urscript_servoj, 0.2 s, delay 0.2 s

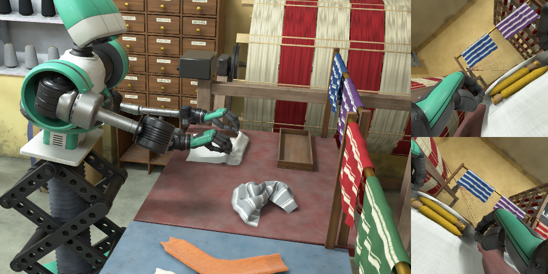R joints 81 -1 -116 89 -18 -96 115, 531 129 842, 81 3 -59, 59 2 81, 0, tips 16 45 122, 21 59 125, 4 59 125, -13 54 122, -28 55 109. L joints -8 38 7 107 -49 7 87, 556 336 842, 78 -16 -60, -59 12 -80, 0, tips 14 -50 120, 22 -56 125, 5 -54 123, -13 -52 122, -28 -54 109. Torso joints 210. Base. Camera 563 -1357 1513, -7 92 -39, 100 9 3
servoj([1.4088, -0.0164, -2.0252, 1.5511, -0.3179, -1.6758, 2.0030]) # right
rq_move(255) # right
set_thumb([0.016, 0.045, 0.122]) # right
set_index([0.021, 0.059, 0.125]) # right
set_middle([0.004, 0.059, 0.125]) # right
set_ring([-0.013, 0.054, 0.122]) # right
set_little([-0.028, 0.055, 0.109]) # right
servoj([-0.1430, 0.6666, 0.1225, 1.8662, -0.8599, 0.1144, 1.5264]) # left
rq_move(255) # left
set_thumb([0.014, -0.050, 0.120]) # left
set_index([0.022, -0.056, 0.125]) # left
set_middle([0.005, -0.054, 0.123]) # left
set_ring([-0.013, -0.052, 0.122]) # left
set_little([-0.028, -0.054, 0.109]) # left
set_torso([0.210])
set_base([0.000, 0.000, 0.0000])

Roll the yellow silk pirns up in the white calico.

servoj([1.3588, -0.0123, -2.0166, 1.5280, -0.4020, -1.6849, 1.9957]) # right
set_thumb([0.017, 0.057, 0.117]) # right
set_index([0.020, 0.048, 0.121]) # right
set_middle([0.005, 0.053, 0.123]) # right
servoj([-0.1327, 0.5465, 0.1746, 1.8412, -0.8778, 0.2085, 1.4542]) # left
set_thumb([0.017, -0.060, 0.115]) # left
set_index([0.020, -0.046, 0.121]) # left
set_middle([0.004, -0.053, 0.123]) # left
set_torso([0.211])
set_base([0.000, 0.000, 0.0001])
